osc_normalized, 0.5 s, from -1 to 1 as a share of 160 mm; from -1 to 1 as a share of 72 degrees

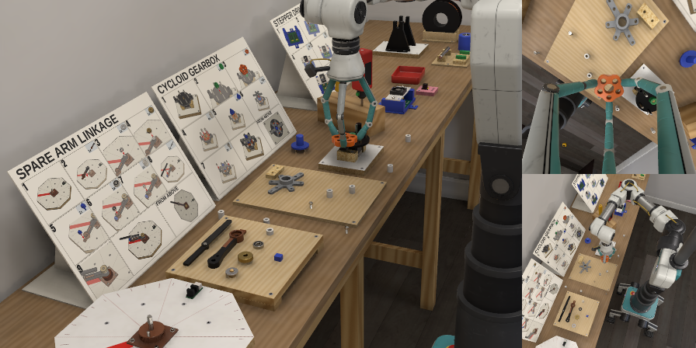R 372 -61 114, 0 1 -100, 19 -98 -1, 48, tips 0 -31 199, 28 16 199, -25 15 199. Camera -207 1316 770, 46 -77 -44, -88 -48 -6

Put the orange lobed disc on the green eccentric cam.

[0.179, -0.584, -0.069, -0.001, 0.003, 0.161, 0.61, 0.000, 0.000, 0.000, 0.000, 0.000, 0.000, 0.000, 0.000, 0.000]
